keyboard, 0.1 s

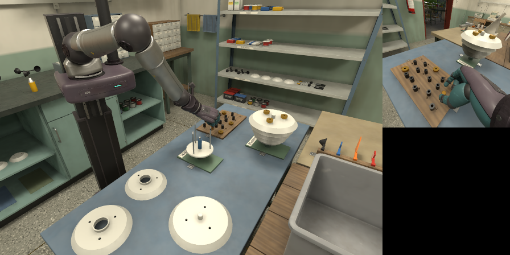R 88 524 919, 16 88 45, 97 -5 -24, 11, tips 15 28 125, 15 66 125, 6 43 75, -10 40 66, -21 39 60. Base. Camera 577, -1 51 86, 100 3 0

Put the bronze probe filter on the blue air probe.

> f6
